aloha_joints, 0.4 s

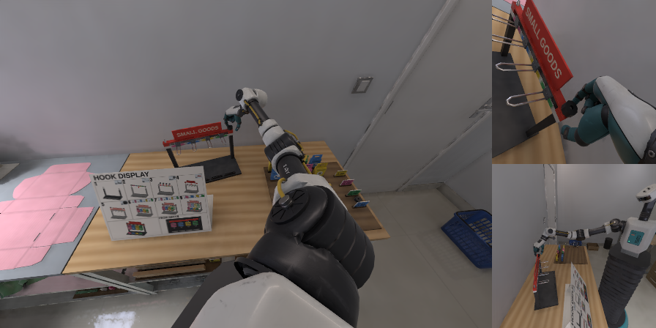R joints 39 54 56 65 -65 -35, 521 -646 241, 16 -1 -99, 98 7 16, 26, tips 15 19 124, 15 77 125, 7 43 74, -10 40 66, -21 39 59. Torso joints 449. Base. Head -56 46. Camera 38 -73 732, 39 -57 -72, -82 -57 0
[0.677, 0.946, 0.969, 1.135, -1.140, -0.617, 0.27, 0.015, 0.019, 0.124, 0.015, 0.077, 0.125, 0.007, 0.043, 0.074, -0.010, 0.040, 0.066, -0.021, 0.039, 0.059, 0.449, 0.000, 0.000, 0.000, -0.970, 0.802]

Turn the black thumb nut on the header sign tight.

[0.696, 0.956, 0.927, 1.152, -1.145, -0.656, 0.25, 0.015, 0.018, 0.124, 0.015, 0.073, 0.125, 0.007, 0.043, 0.074, -0.010, 0.040, 0.065, -0.021, 0.039, 0.060, 0.449, 0.000, 0.000, 0.000, -0.968, 0.801]
